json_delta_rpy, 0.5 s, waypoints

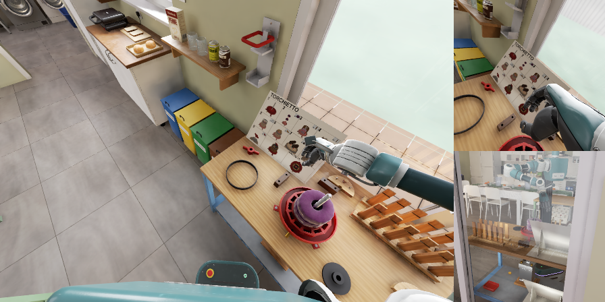R 487 -266 288, 7 22 -97, 95 -31 0, 25, tips 15 26 124, 24 67 126, 6 67 125, -10 40 66, -21 39 59. Base. Camera 125 -1 822, 58 4 -81, 6 -100 0

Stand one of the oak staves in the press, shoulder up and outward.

{"arm": {"position": {"x": -62.3, "y": -171.9, "z": -50.8}, "rotation": {"roll": -6.9, "pitch": 2.8, "yaw": -14.4}, "thumb": {"thumb_x": 0.1, "thumb_y": -0.1, "thumb_z": -0.1}, "index": {"index_x": 0.1, "index_y": 0.2, "index_z": 0.0}, "middle": {"middle_x": 0.0, "middle_y": 0.2, "middle_z": 0.1}, "ring": {"ring_x": -0.2, "ring_y": 0.1, "ring_z": 0.0}, "little": {"little_x": 0.3, "little_y": 0.0, "little_z": 0.0}}}
